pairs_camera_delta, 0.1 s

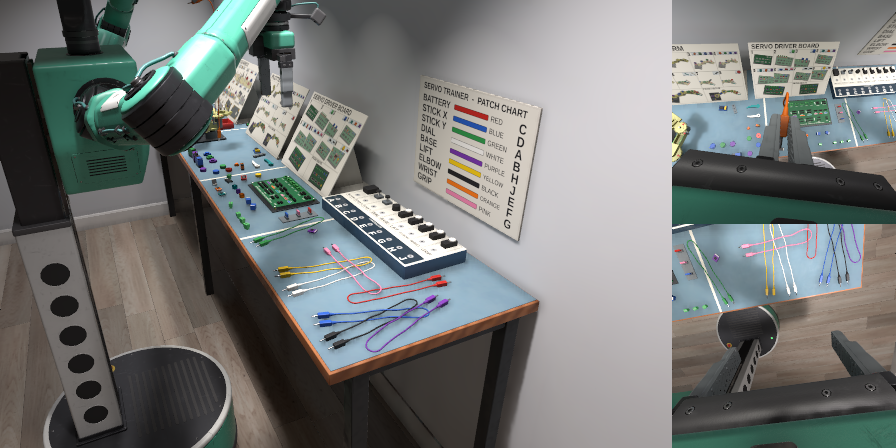R -120 -258 1009, 0 90 44, 44 40 -80, 110. L -440 -702 1568, 66 60 45, 20 44 -88, 10. Base. Camera 669, 0 -90 -44

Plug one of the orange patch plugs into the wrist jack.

R: position x=+0 y=+0 z=+0 rotation rx=+0.1 ry=+0.0 rz=+0.0 | L: position x=+24 y=+30 z=-57 rotation rx=-0.5 ry=+4.2 rz=+5.0 grip=-10 | base forward=+0 left=+0 turn_left=+0.0
